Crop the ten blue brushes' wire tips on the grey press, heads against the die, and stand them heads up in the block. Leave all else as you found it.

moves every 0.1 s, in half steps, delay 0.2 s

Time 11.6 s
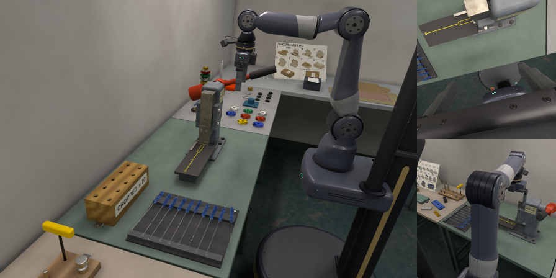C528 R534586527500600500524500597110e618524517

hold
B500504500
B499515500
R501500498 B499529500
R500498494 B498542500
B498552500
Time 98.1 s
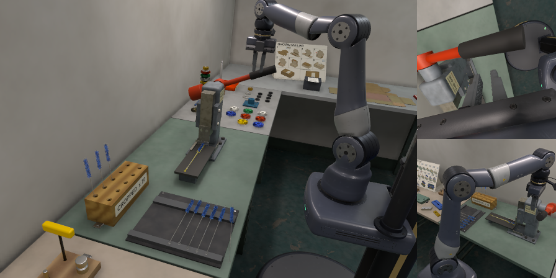C528 R553577556500600500596500472018e606528490

R526538511
R530560497
R533582492
R531596493
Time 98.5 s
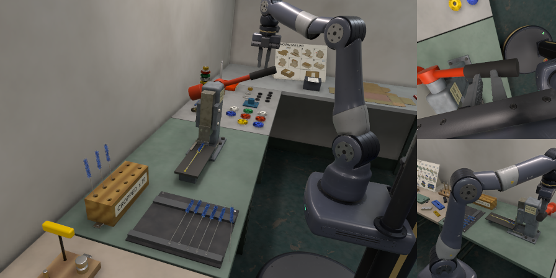C528 R559577564500600500596500472017e606529495

R522598495
R514592498
R506584500
R501576502
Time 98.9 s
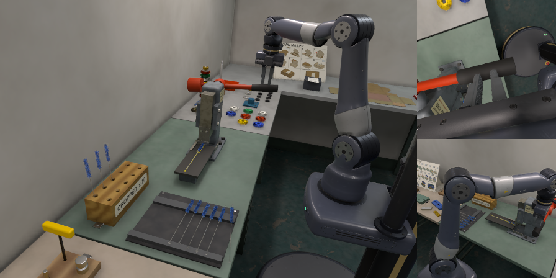C528 R565596562500600501596501472017e610527492

R499576502
R495580504
R495568504
R495554504
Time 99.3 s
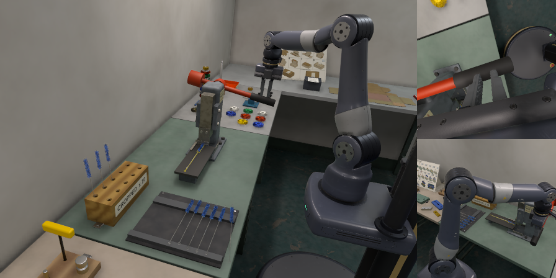C528 R565607562498600502596502472017e609528493

R501528502
R502516501
hold
hold
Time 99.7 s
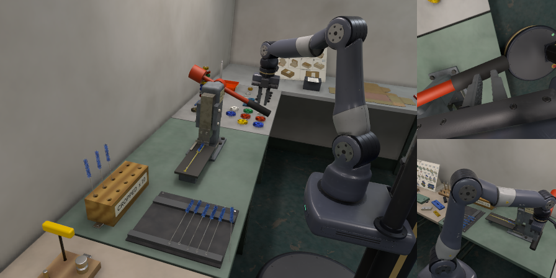C528 R564617563499600501596502472018e607530496

R506494500
R510472499
R512440498
R511414501
R501400504
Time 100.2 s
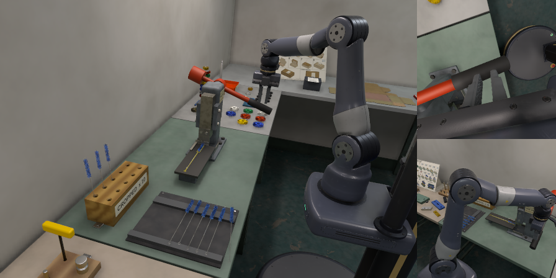C528 R564614563499600500596501472018e608529495

R490400507
R478404509
R470408511
R467426510
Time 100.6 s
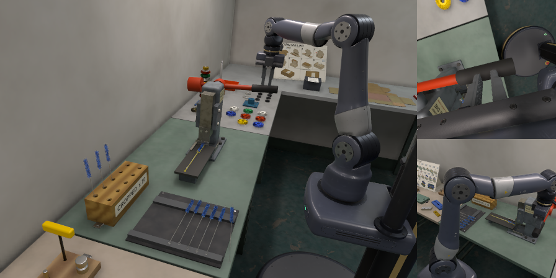C528 R565591563500600500596500472018e609528492

R470450503
R470480478
R468504449
R466528431
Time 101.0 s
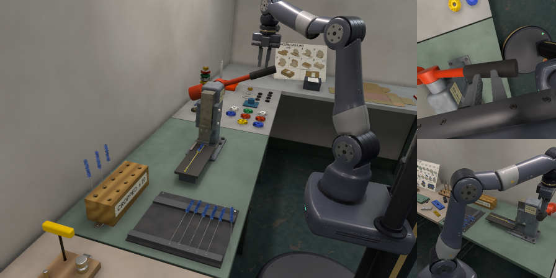C528 R558575564500600500596500472018e605530496

R465552425
R464564423
R464566423
R462566424
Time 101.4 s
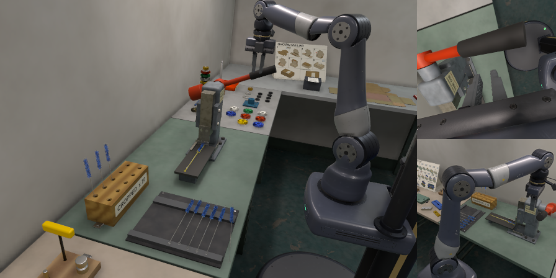C528 R551581551500600501596500472018e606527488

R463564426
R465566425
R465566425
R461566426
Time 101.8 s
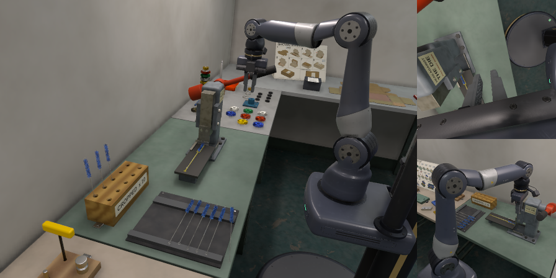C528 R543596534500600501596500472018e607525481

R458568429
R452570439
R446572452498500501500
R435574465
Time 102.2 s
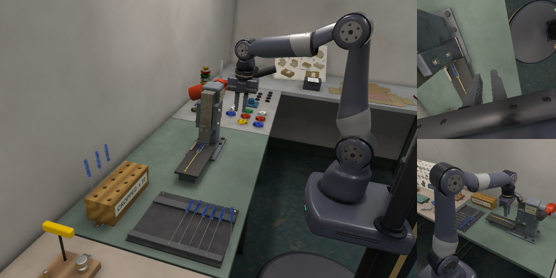C528 R534611518500600501596500472018e603526478

R429574480
R423574494
R421568507
R421566516
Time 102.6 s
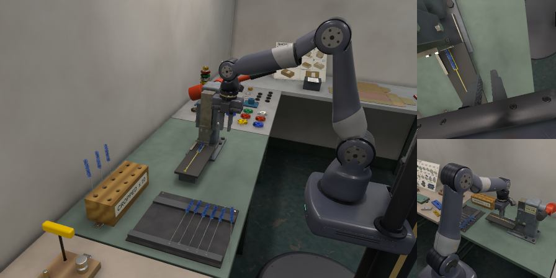C528 R520627509501600500596499472018e589531481

R422564520
R442562516
R461558510
R481546506
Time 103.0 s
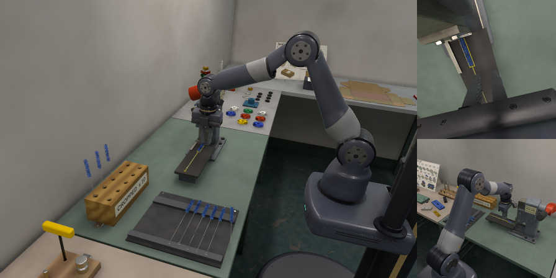C528 R502643512501600500596499472018e571543486

R496534501
R502516501
R502504501
hold
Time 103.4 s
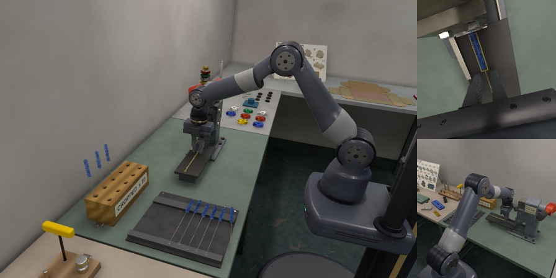C528 R497654513500600500596500472018e564550489

hold
R502498499500500500482
hold
hold
hold
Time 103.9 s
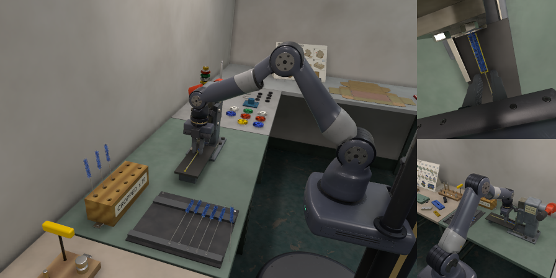C528 R497654513500600500596500472016e564551489

hold
hold
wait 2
R498494486
R494490473501498502500
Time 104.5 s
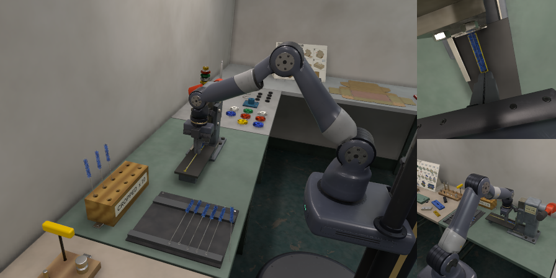C528 R497654513500600500596500472001e564551489

R489484470505496503500
R484476474512492505500
R473464475519488507500
R469456474526484509500
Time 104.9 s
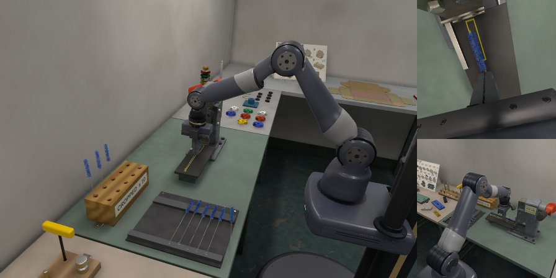C528 R494652508499600503597502474001e564550486

R467452473528480510500
R466450471529480512500
R464450471529482512500
R464452471529482512500
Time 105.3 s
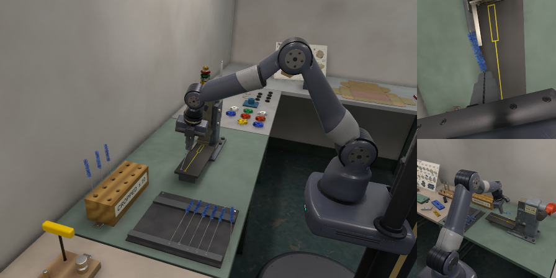C528 R488644502492598519598511486001e566546478

R462456472528480510500
R463462469528480510500
R461468468529482512500
R460472466529482512500
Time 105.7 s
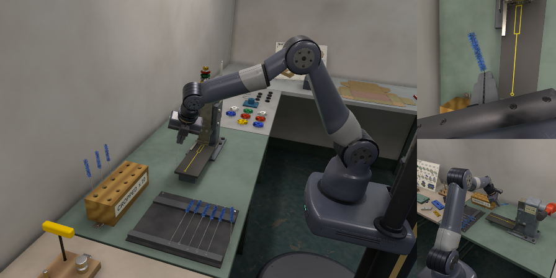C528 R480633496479590538598521504001e568543470

R460478464530480510500
R460480464528480510500
R459480462529482512500
R459478462529482512500
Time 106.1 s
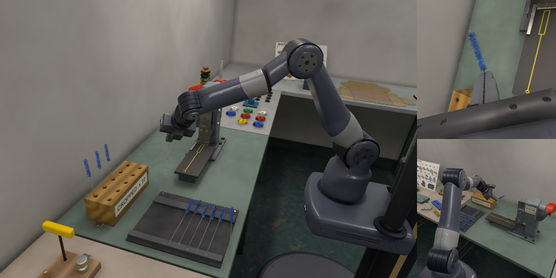C528 R471628488465578552594526524001e566544462

R460478464528480510500
R460478464528480510500
R459480462529480512500
R459478460529480512500
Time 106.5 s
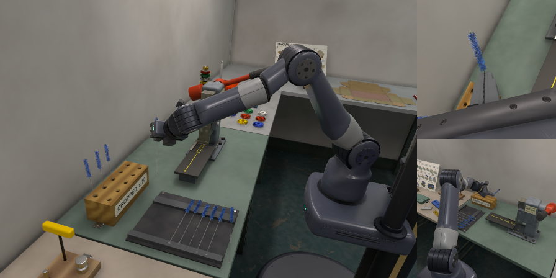C528 R461623479451562562587526542001e563547456

R459478460528480510500
R459478460528482510500
R459478460529482512500
R461478460529480512500
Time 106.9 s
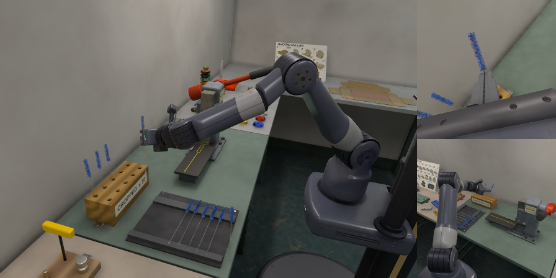C528 R451618469436541565576521562001e560552450

R460480466529480512500
R461484474528480510500
R459492489528480510500
R462496505526482511500
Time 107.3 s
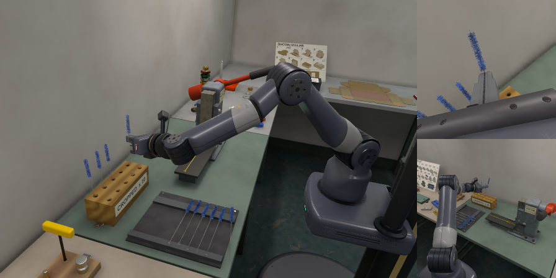C528 R441614461424520561564511576001e556558446

R472500511519486509500
R485500511514492506500
R494500506507496504500
hold
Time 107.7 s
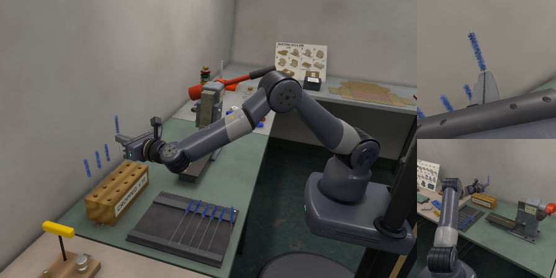C528 R433613461416505554554502584001e551564447

hold
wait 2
R503498503
R504496505
hold
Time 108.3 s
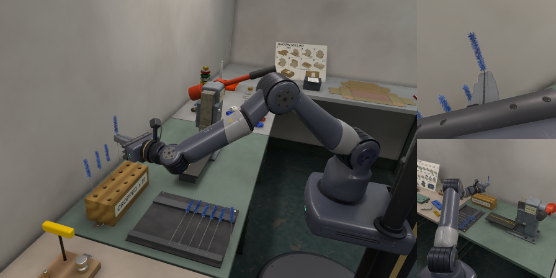C528 R433614461416503553554500584001e550565447

hold
hold
R502508501
R502520501
R502536501
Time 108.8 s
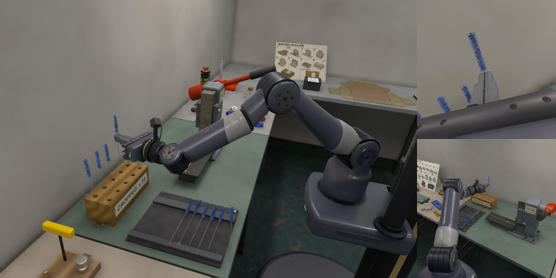C528 R433614462416503554554500584001e550565448

R504546501
R502556501
R502560501
R502552501
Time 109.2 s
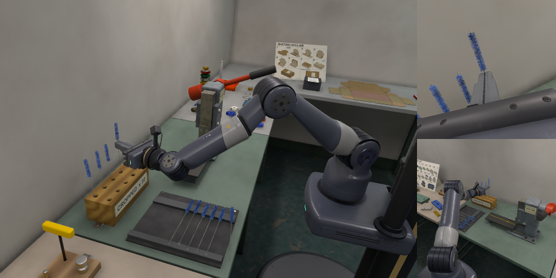C528 R433620462416503554554500584001e548569447

R502538501
R502520501
hold
hold
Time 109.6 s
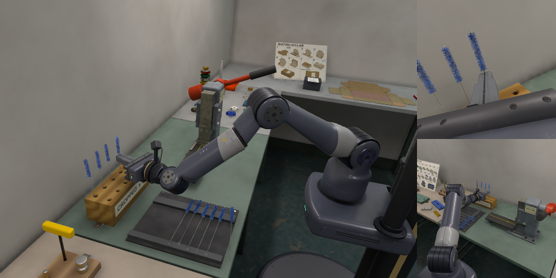C528 R433633462416503554554500584001e544577446

hold
R504498501500500500517
R508498500499500498500
R517496493495502497500
R528494487489506497500
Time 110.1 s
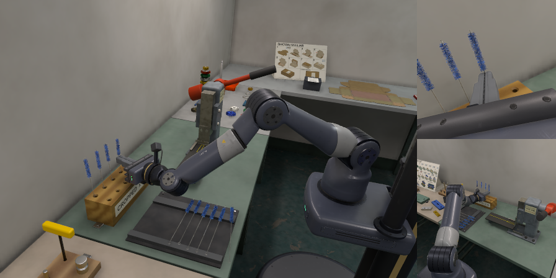C528 R433634462416503554554500584002e544577446

R538498482481512493500
R544502480474518491500
R543506483472520490500
R541510483472520490500
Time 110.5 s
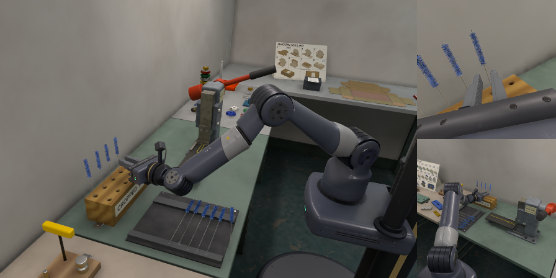C528 R437634459417508556556504583018e547572444

R540512486472520490500
R540514486472520490500
R540512486470520490500
R541512483469518488500
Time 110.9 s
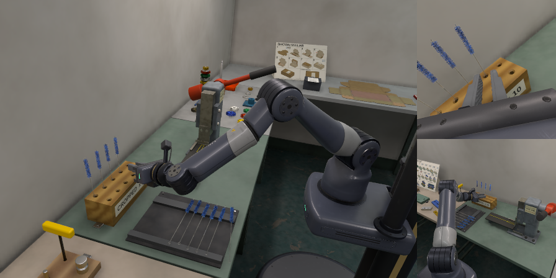C528 R447636455429529564570517570018e551567440

R540510481471518488500
R541512483472520490500
R540512481470520490500
R540512481469520488500
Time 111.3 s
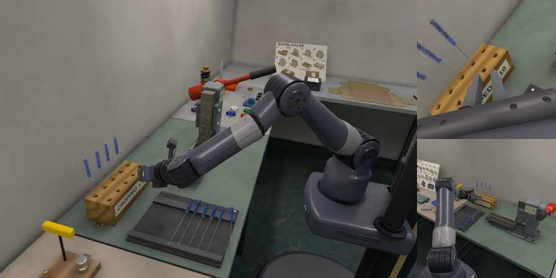C528 R454639452440547565579524557018e554563439

R540512481471520488500
R540510481472520490500
R540512481472520490500
R540512480469518488500
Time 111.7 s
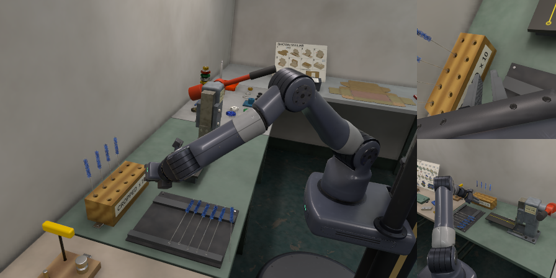C528 R463642447454566560588527538018e557559439

R540510480469518488500
R542508479472520490500
R540508480472520490500
R539510478470520490500
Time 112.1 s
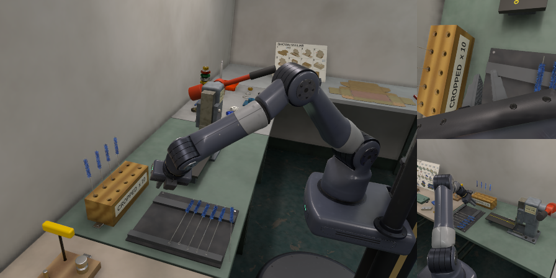C528 R473646442470583547595525516018e559556441

R539510478469520488500
R539508478471518488500
R539508478472518490500
R537510478472520490500
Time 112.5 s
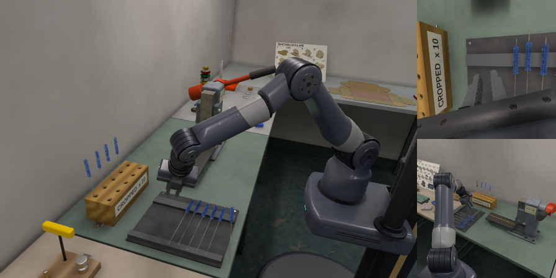C528 R481648437483594531598518497018e561553444

R534516481472520490500
R526524484472518490500
R518526490479514492500
R509522495486508496500
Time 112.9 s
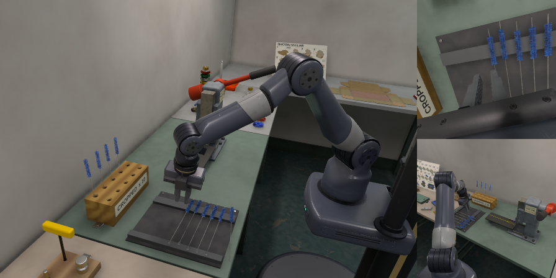C528 R489651432495599512598508479018e562551447

R504512499493504498500
hold
hold
hold
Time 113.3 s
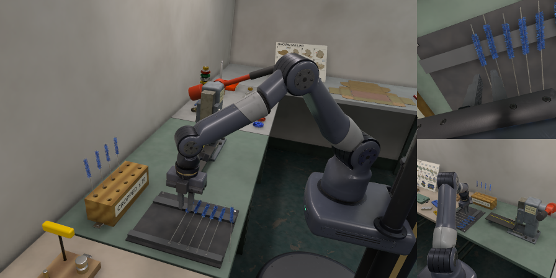C528 R491656430500600501596501472018e560552449

R502514501
R502528499
R502532499
R502526501498500501500
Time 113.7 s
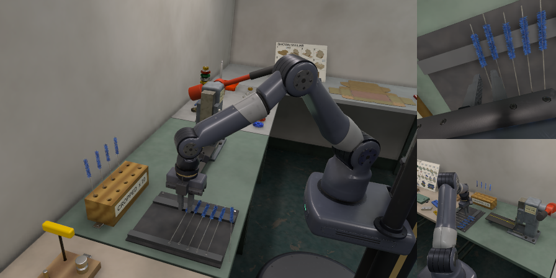C528 R491658430500600501596501472018e560553449

R502514501
hold
hold
hold
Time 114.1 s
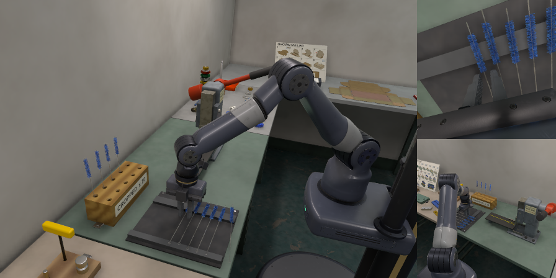C528 R491663430500600500596500472018e557555448

hold
R502498501500500500482
hold
hold
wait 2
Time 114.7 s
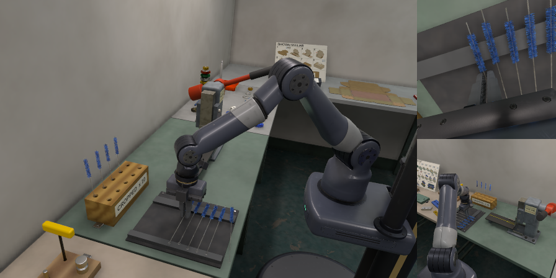C528 R491663430500600500596500472002e557555448

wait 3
R501478502
R501458504
R503438516
R504432534
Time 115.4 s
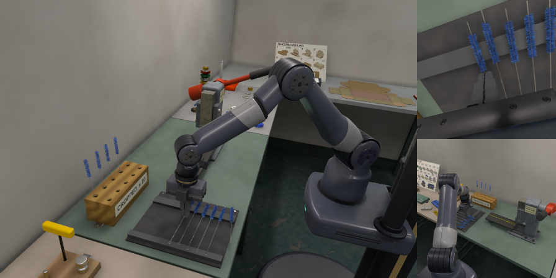C528 R491662430500600500596500472001e558555448

R505452563
R505478591
R505494607
R507500611
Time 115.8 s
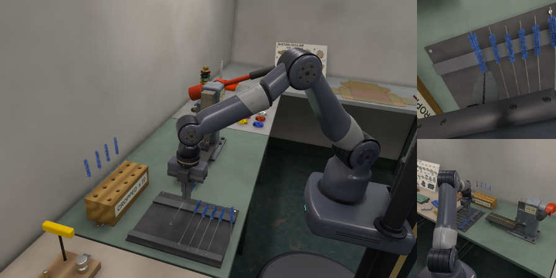C528 R491649437499600500596501472001e563548453

R507502611
R509504612502500499500
R507504613
R507502611
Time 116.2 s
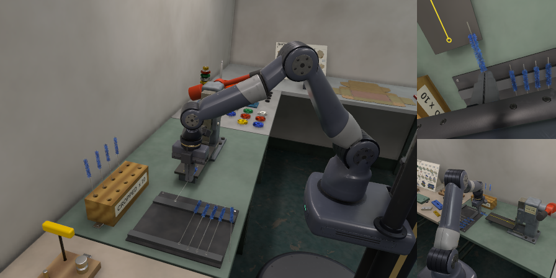C528 R492649461500600500596500472001e564546464

R507502613
R507504611
R508508600
R511512591
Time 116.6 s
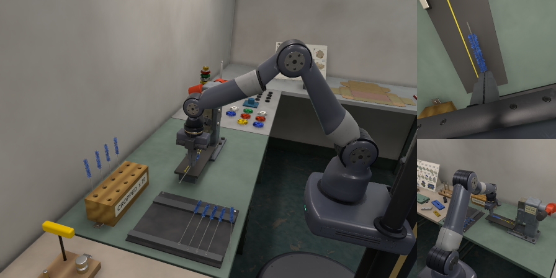C528 R493650486500600500596500472001e564547476

R512514567
R512514545
R509508522
hold
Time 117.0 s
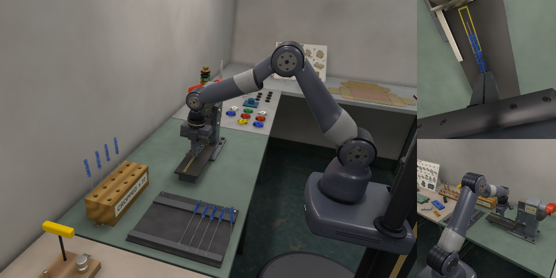C528 R495653506500600500596500472001e563550485

hold
hold
hold
hold
R499498498
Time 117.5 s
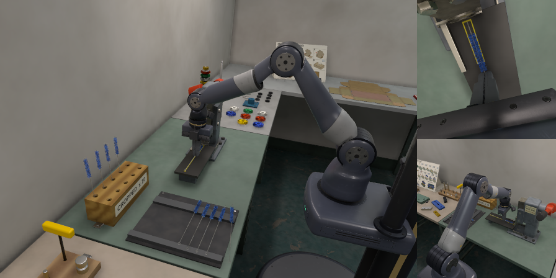C528 R495654508500600500596500472001e563550487

hold
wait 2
R502500501
R504500505
R505500509
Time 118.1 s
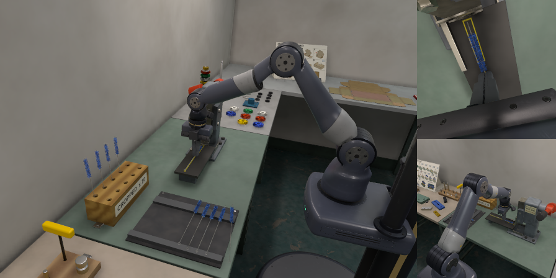C528 R495654508500600500596500472001e563550486

R505498511
R506498513
R506498513
R505500511
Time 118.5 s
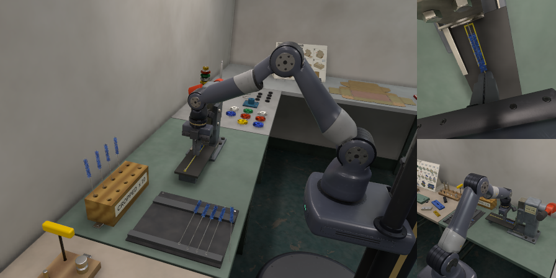C528 R496654510500600500596500472001e563551487

R505500511
R505498511
R504498507
hold
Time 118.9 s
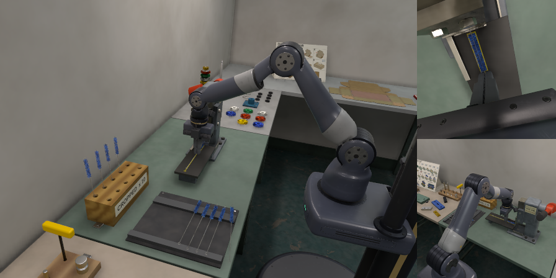C528 R496654513500600500596500472001e564551489

hold
R502500501
R503500503
R502498499
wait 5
R502498501500498500517
hold
R502496499
